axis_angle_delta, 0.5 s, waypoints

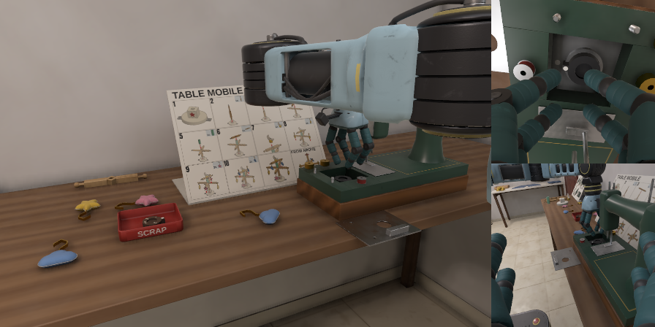R 368 -337 265, 19 98 -7, 98 -20 -9, 112, tips 19 -66 131, 19 66 131, -19 66 131, -19 -66 131. L 515 30 111, 0 -8 -100, 98 20 -1, 19, tips 18 17 131, 19 -18 131, -19 -18 132, -19 18 131. Camera -162 516 370, 90 -31 -31, -33 -94 -2

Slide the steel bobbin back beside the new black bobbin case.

right position: 0.0 0.0 0.0; rotation: -0.86 -0.46 -0.22 0.1
left position: -4.2 -1.2 1.0; rotation: -0.40 -0.22 0.89 34.4; gripper: 1.3; thumb: 0.0 -0.3 0.0; index: 0.0 0.3 0.0; middle: 0.0 0.4 0.0; ring: 0.0 -0.3 0.0
